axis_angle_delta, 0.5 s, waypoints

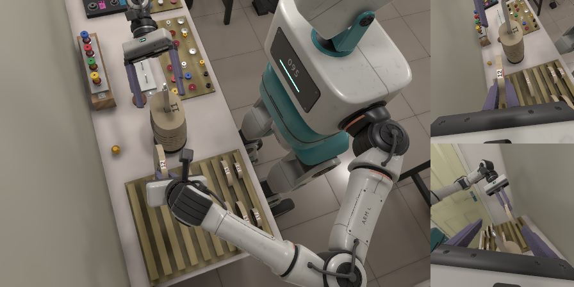R 453 -110 308, 12 94 -33, 86 -26 -44, 114. L 515 80 249, 8 -55 -83, -97 17 -20, 15. Base. Camera 553 338 1057, -23 -33 -92, -92 39 8

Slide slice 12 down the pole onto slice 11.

right position: 2.5 5.8 5.0; rotation: 0.26 0.84 -0.47 21.7
left position: 0.1 -1.3 7.7; rotation: -0.25 -0.83 -0.50 24.9; gripper: 1.1
base: 0.0 0.0 0.0
